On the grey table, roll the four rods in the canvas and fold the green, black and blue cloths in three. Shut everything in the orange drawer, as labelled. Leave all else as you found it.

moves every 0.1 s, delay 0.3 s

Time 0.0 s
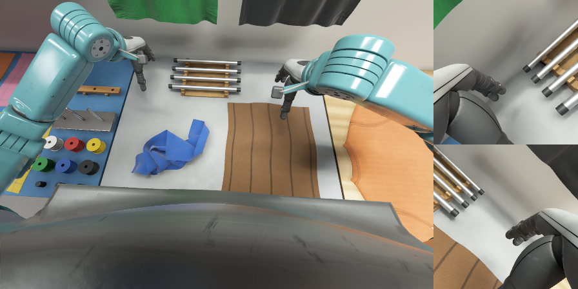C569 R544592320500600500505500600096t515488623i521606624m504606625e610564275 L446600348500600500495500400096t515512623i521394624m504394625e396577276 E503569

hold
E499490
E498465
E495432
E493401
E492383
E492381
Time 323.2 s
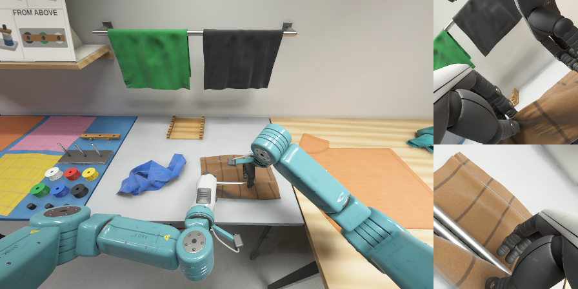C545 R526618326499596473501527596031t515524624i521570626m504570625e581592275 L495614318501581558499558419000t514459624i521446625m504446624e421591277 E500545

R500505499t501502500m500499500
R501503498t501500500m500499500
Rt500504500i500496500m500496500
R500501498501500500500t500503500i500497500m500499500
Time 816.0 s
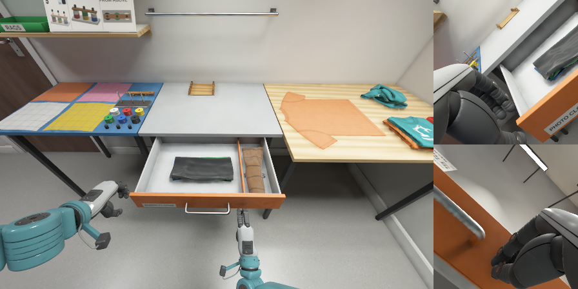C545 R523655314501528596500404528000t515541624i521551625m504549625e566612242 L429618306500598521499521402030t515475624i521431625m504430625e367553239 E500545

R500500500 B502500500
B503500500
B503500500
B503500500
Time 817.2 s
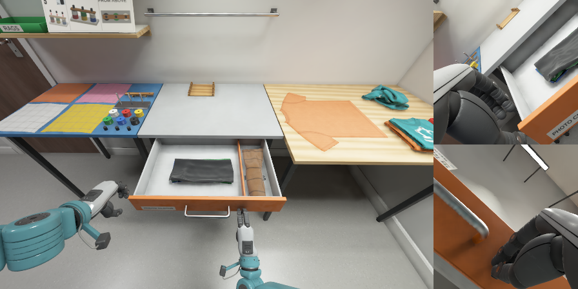C545 R523655315501528596500404528000t515541624i521551625m504549625e566612243 L429618306500598521499521402030t515475624i521431625m504430625e367553239 E500545

B505500500
Rt500503499i500498500 B506500500
B506500500
B505500500
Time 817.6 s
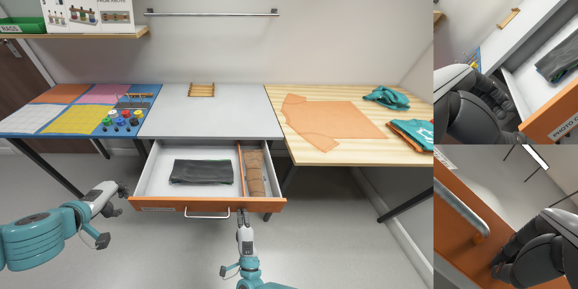C545 R522655314501528596500404528000t515541624i521550625m504549625e567612242 L429618306500598521499521402030t515475624i521431625m504430625e367553239 E500545

Ri500499499 B505500500
B505500500
B505500500
B505500500
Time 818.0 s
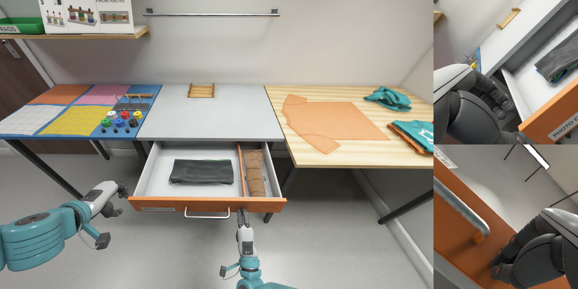C545 R523655314501528596500404528000t514540624i521550625m504549625e566612242 L429618306500598521499521402030t515475624i521431625m504430625e367553239 E500545

B505500500
B505500500
B505500500
B505500500
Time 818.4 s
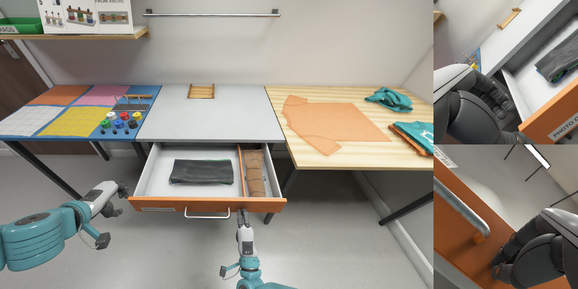C545 R522655314501528596500404528000t514540624i521550625m504549625e567612242 L429618306500598521499521402030t515475624i521431625m504430625e367553239 E500545

B504500500
B504500500
B504500500
B504500500
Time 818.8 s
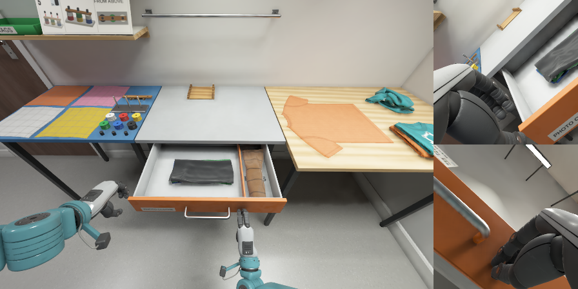C545 R523655314501528596500404528000t514540624i521550625m504549625e567612242 L429618306500598521499521402030t515475624i521431625m504430625e367553239 E500545

B503500500
B503500500
B503500500
B503500500
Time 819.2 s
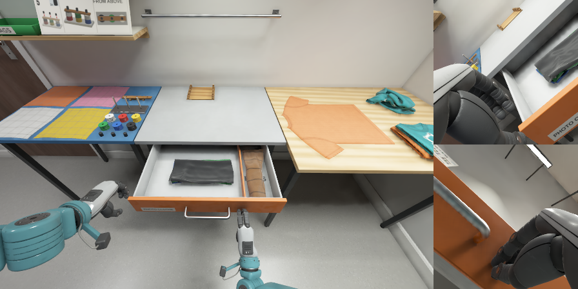C545 R523655314501528596500404528000t514540624i521550625m504549625e567612242 L429618306500598521499521402030t515475624i521431625m504430625e367553239 E500545

hold
B501500500
hold
B501500500
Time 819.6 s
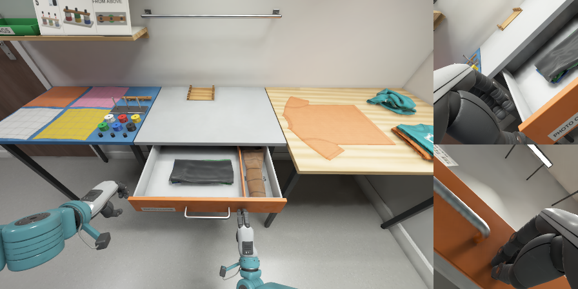C545 R523655314501528596500404528000t514540624i521550625m504549625e567612242 L429618306500598521499521402030t515475624i521431625m504430625e367553239 E500545

Ri500499500
hold
B502500500
B503500500
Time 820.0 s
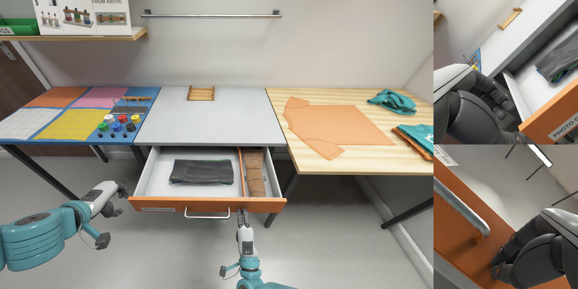C545 R523655314501528596500404528000t514540624i521550625m504549625e567612242 L429618306500598521499521402030t515475624i521431625m504430625e367553239 E500545

B505500500
B506500500
R500500502 B507500500
Rt500503499 B508500500
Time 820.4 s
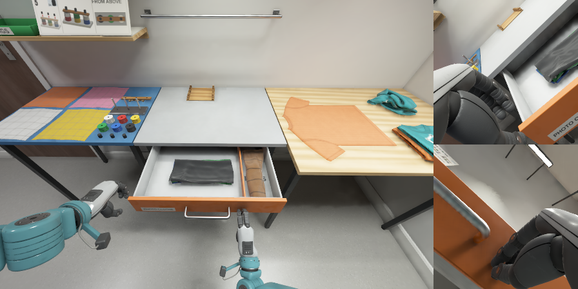C545 R523655314501528596500404528000t514540624i521550625m504549625e566612242 L429618306500598521499521402030t515475624i521431625m504430625e367553239 E500545

B509500500
B510500500
B510500500
B510500500
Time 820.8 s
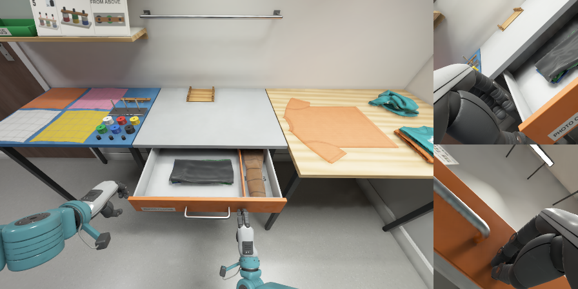C545 R523655314501528596500404528000t514540624i521550625m504549625e567612242 L429618306500598521499521402030t515475624i521431625m504430625e367553239 E500545

B510500500
B509500500
Ri501500500 B508500500
B507500500
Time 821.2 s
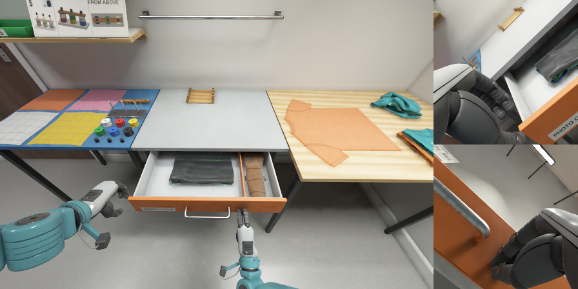C545 R523655314501528596500404528000t514540624i521549625m504549625e567612242 L429618306500598521499521402030t515475624i521431625m504430625e367553238 E500545

B506500500
B504500500
B503500500
hold
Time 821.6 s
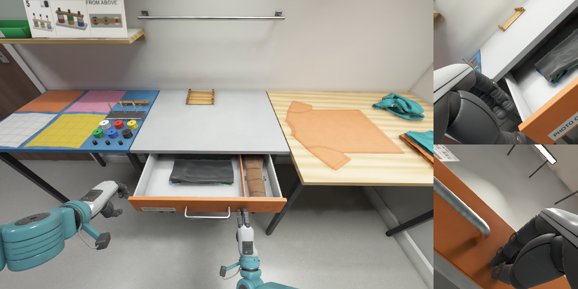C545 R523655314501528596500404528000t514540624i522549625m504549625e566612242 L429618306500598521499521402030t515475624i521431625m504430625e367553239 E500545

hold
Ri499500500 B502500500
B504500500
B505500500
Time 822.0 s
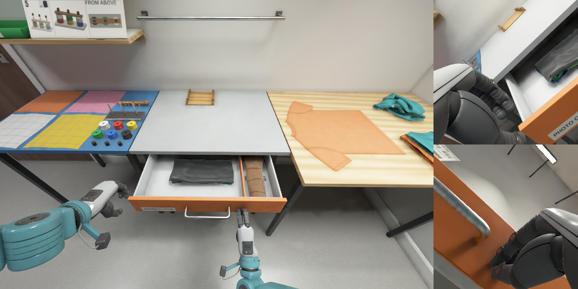C545 R523655314501528596500404528000t514540624i522549625m504549625e567612242 L429618306500598521499521402030t515475624i521431625m504430625e367553239 E500545

B506500500
B507500500
B509500500
B510500500
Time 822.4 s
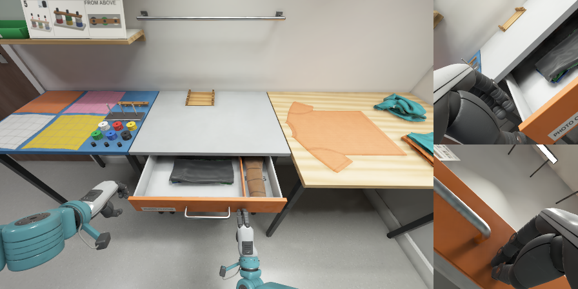C545 R522655314501528596500404528000t514540624i521549625m504549625e566612242 L429618306500598521499521402030t515475624i521431625m504430625e367553239 E500545

B510500500
B509500500
B509500500
B509500500
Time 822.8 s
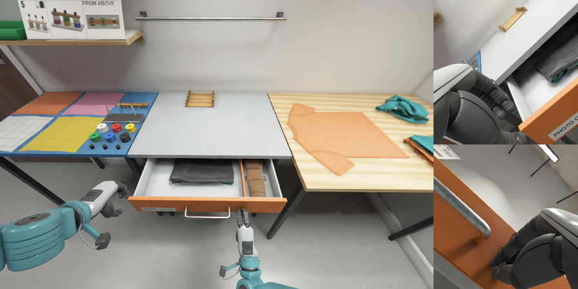C545 R522655314501528596500404528000t514540624i521549625m504549625e566612242 L429618306500598521499521402030t515475624i521431625m504430625e367553238 E500545

B509500500
B508500500
Rt501502499 B507500500
B506500500
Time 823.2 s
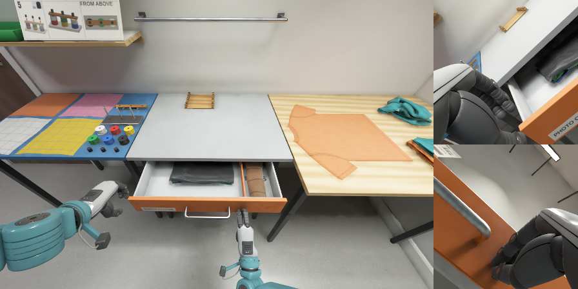C545 R522655314501528596500404528000t514540624i521549625m504549625e566612242 L429618306500598521499521402030t515475624i521431625m504430625e367553238 E500545

B505500500
Ri501501500
B501500500
hold
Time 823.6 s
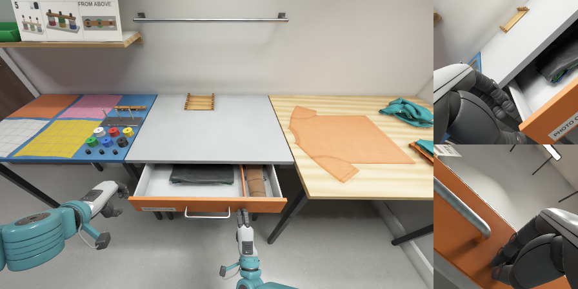C545 R522655314501528596500404528000t514540624i521549625m504549625e566612242 L429618306500598521499521402030t515475624i521431625m504430625e367553239 E500545

B502500500
B504500500
B506500500
Rt500503499 B507500500
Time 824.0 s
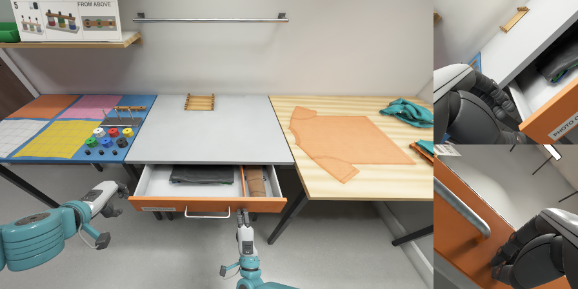C545 R523655314501528596500404528000t514540624i522550625m504549625e566612242 L429618306500598521499521402030t515475624i521431625m504430625e367553239 E500545

Ri499500500 B507500500
B508500500
Rt501503499 B509500500
B510500500
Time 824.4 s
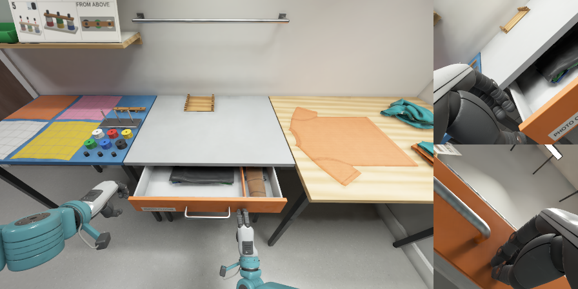C545 R523655314501528596500404528000t514540624i522550625m504549625e566612242 L429618306500598521499521402030t515475624i521431625m504430625e367553239 E500545

B510500500
B510500500
B510500500
B509500500
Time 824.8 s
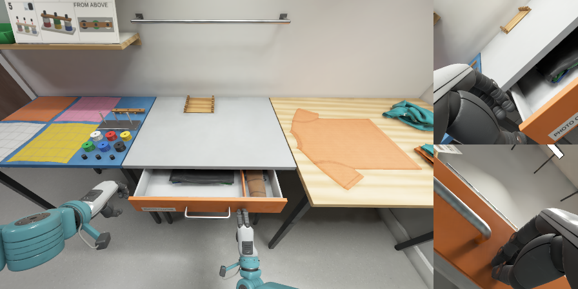C545 R522655314501528596500404528000t514540624i521550625m504549625e566612242 L429618306500598521499521402030t515475624i521431625m504430625e367553238 E500545

Ri501500500 B508500500
B506500500
B505500500
B504500500
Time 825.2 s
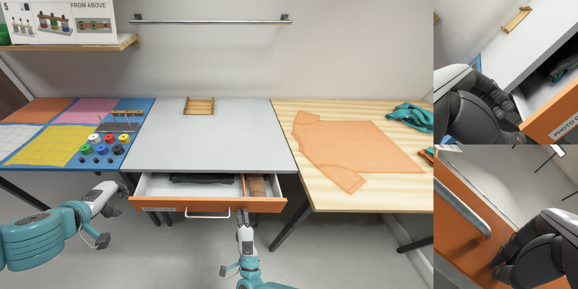C545 R522655314501528596500404528000t514540624i521550625m504549625e566612242 L429618306500598521499521402030t515475624i521431625m504430625e367553238 E500545

B503500500
hold
B501500500
B503500500
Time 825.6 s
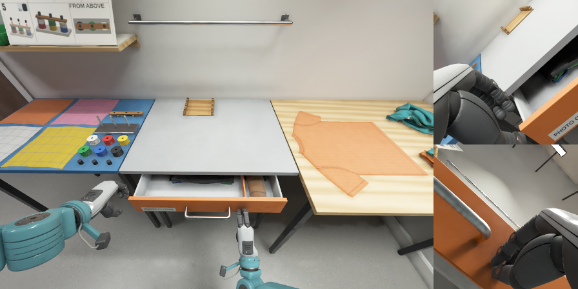C545 R523655314501528596500404528000t514540624i522550625m504549625e566612242 L429618306500598521499521402030t515475624i521431625m504430625e367553239 E500545

B505500500
B506500500
B508500500
B509500501
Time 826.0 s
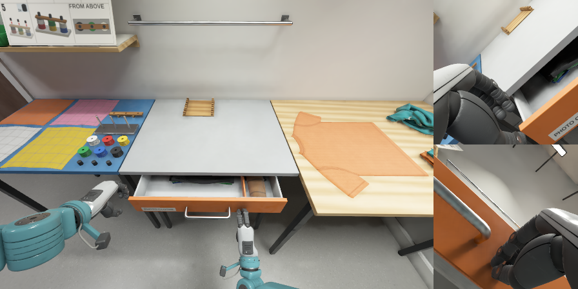C545 R523655314501528596500404528000t514540624i522549625m504549625e566612242 L429618306500598521499521402030t515475624i521431625m504430625e367553239 E500545

B509500501
B510500500
B510500499
B508500500
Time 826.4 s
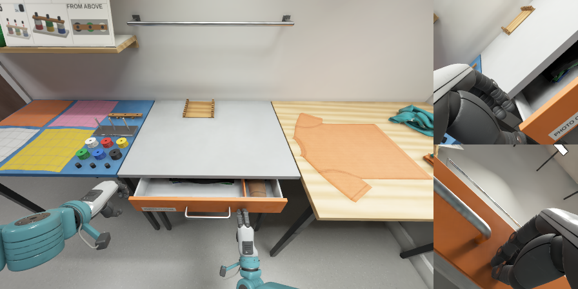C545 R523655314501528596500404528000t514540624i522549625m504549625e566612242 L429618306500598521499521402030t515475624i521431625m504430625e367553238 E500545

B507500500
B506500500
B504500500
B502500500
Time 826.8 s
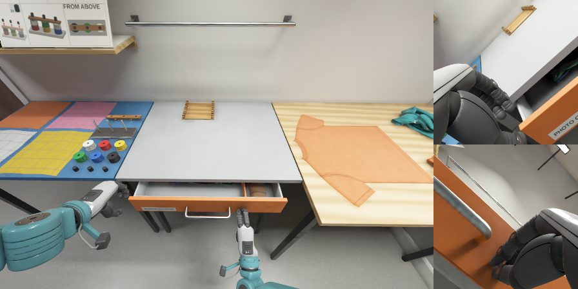C545 R523655314501528596500404528000t514540624i522549625m504549625e566612242 L429618306500598521499521402030t515475624i521431625m504430625e367553239 E500545

hold
hold
hold
R500500502
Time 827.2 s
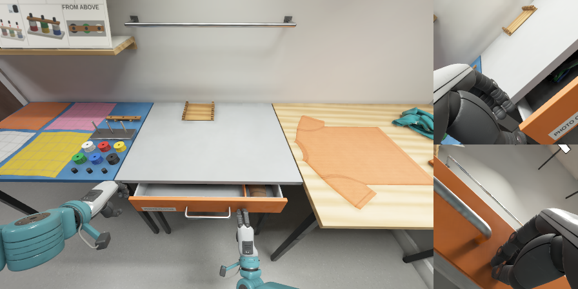C545 R523655314501528596500404528000t514540624i522549625m504549625e566612242 L429618306500598521499521402030t515475624i521431625m504430625e367553239 E500545

R500500504
R500500506
R500500507
R500500507
R500500507
R500500507
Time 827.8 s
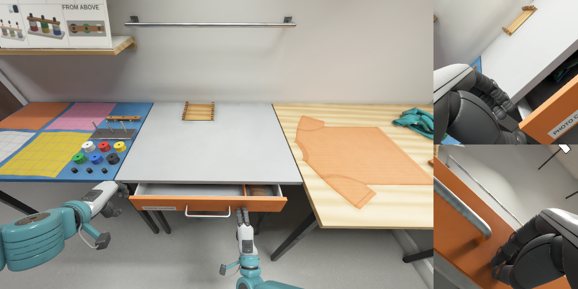C545 R523655316501528596500404528000t514540624i522549625m504549625e566612243 L429618306500598521499521402030t515475624i521431625m504430625e367553239 E500545

R500500507
R500500507
R500500507t500502499
R500500507
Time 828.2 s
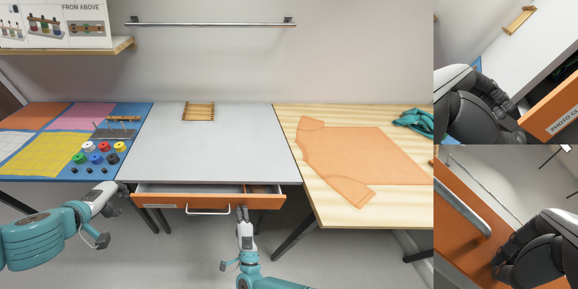C545 R523655318501528596500404528000t514540624i522549625m504549625e565612244 L429618306500598521499521402030t515475624i521431625m504430625e367553239 E500545

R500500507
R500500507
R500500507
R500500507t501503499
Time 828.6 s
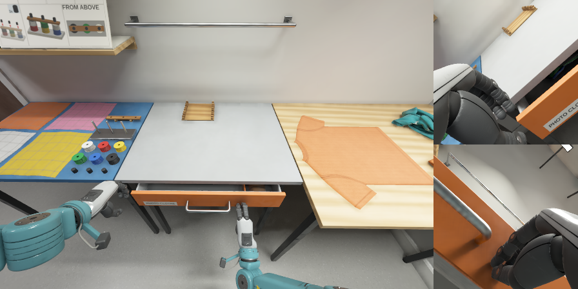C545 R523655320501528596500404528000t514540623i522549624m504549625e564611246 L429618306500598521499521402030t515475624i521431625m504430625e367553239 E500545

R500500508
R500500508
R500500507
R500500507
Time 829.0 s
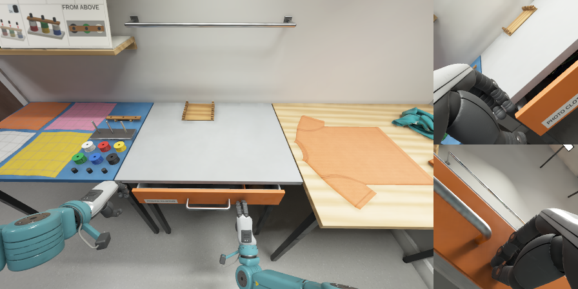C545 R523655323501528596500404528000t514540623i522549624m504549625e563611247 L429618306500598521499521402030t515475624i521431625m504430625e367553239 E500545

R500500507
R500500507
R500500507
R500500507
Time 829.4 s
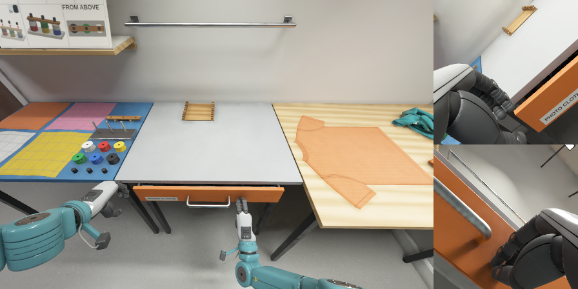C545 R523655326501528596500404528000t514540623i522549624m504549625e562611248 L429618306500598521499521402030t515475624i521431625m504430625e367553239 E500545

R500500507
R500500507
R500500507
R500500507
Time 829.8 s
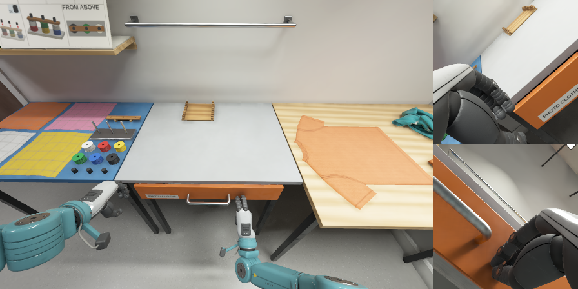C545 R523655328501528596500404528000t514540623i522549624m504549625e560610250 L429618306500598521499521402030t515475624i521431625m504430625e367553239 E500545

R500500507
R500500507
R500500507
R500500507
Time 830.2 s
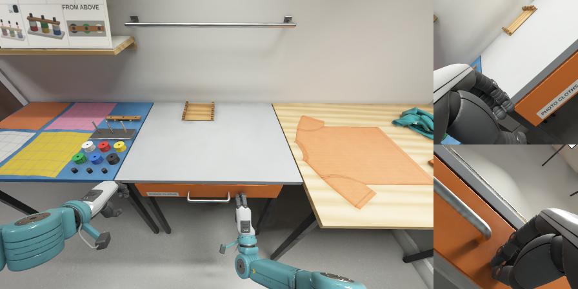C545 R523655330501528596500404528000t514540623i522549624m504549625e559610251 L429618306500598521499521402030t515475624i521431625m504430625e367553239 E500545

R500500506
R500500506
R500500506
R500500505
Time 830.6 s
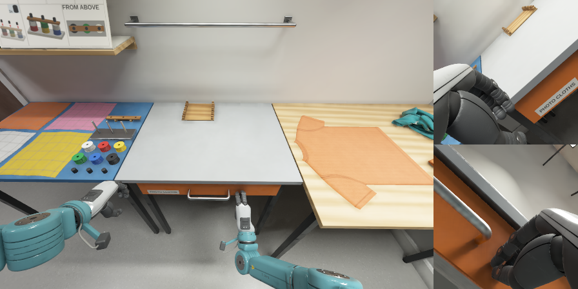C545 R523655333501528596500404528000t514540623i522549624m504549625e557609252 L429618306500598521499521402030t515475624i521431625m504430625e367553239 E500545

R499500504
R499500504
R500500504
R500500504
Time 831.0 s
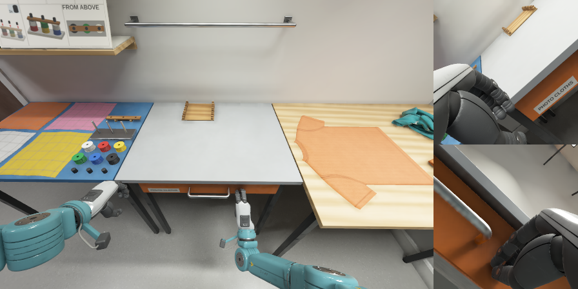C545 R523655335501528596500404528000t514540623i522549624m504549625e555609254 L429618306500598521499521402030t515475624i521431625m504430625e367553239 E500545

R500500503
R500500503
R500500503
R500500504
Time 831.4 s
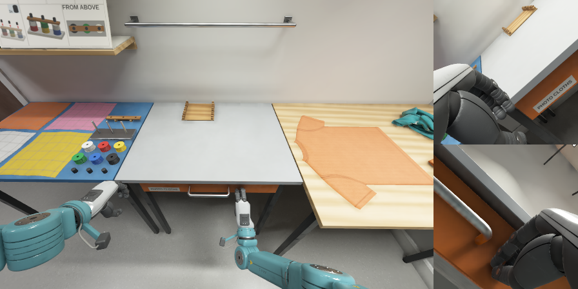C545 R523655336501528596500404528000t514540623i522549624m504549625e554608254 L429618306500598521499521402030t515475624i521431625m504430625e367553239 E500545

hold
R500500503
R500500503
R500500504
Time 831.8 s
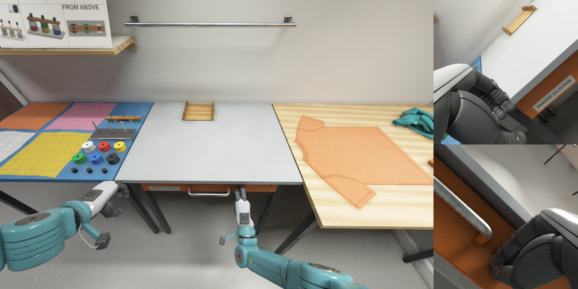C545 R523655337501528596500404528000t514540623i522549624m504549625e553608255 L429618306500598521499521402030t515475624i521431625m504430625e367553239 E500545

R500500504
R500500504
R500500503
R500500503
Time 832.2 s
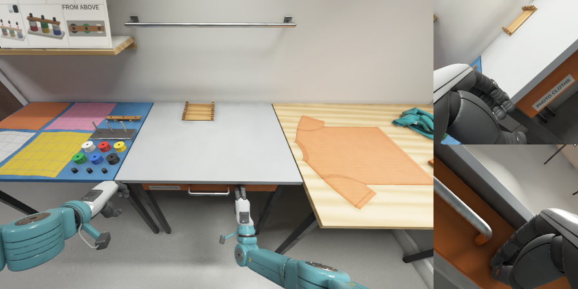C545 R523655338501528596500404528000t514540623i522549624m504549625e552607255 L429618306500598521499521402030t515475624i521431625m504430625e367553239 E500545

R500500503
R500500504
hold
R500500503
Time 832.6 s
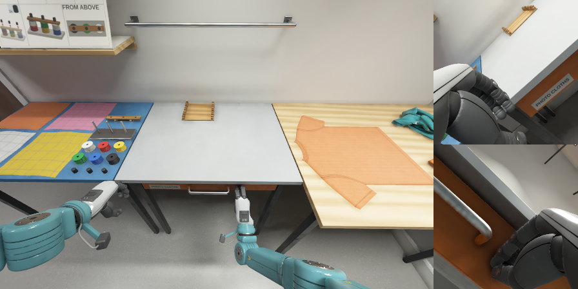C545 R523655339501528596500404528000t514540623i522549624m504549625e550607256 L429618306500598521499521402030t515475624i521431625m504430625e367553239 E500545

R500500503
hold
hold
hold
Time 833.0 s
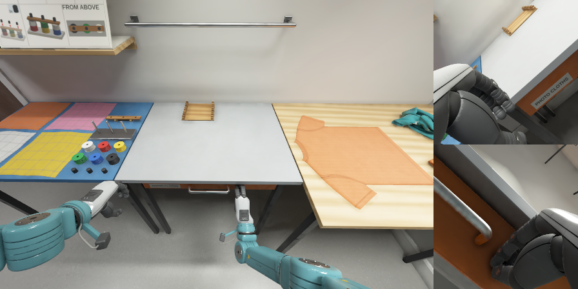C545 R523655340501528596500404528000t514540623i522549624m504549625e548606257 L429618306500598521499521402030t515475624i521431625m504430625e367553239 E500545

hold
R500500502
hold
R500500502e490497502
R500500502e491497502
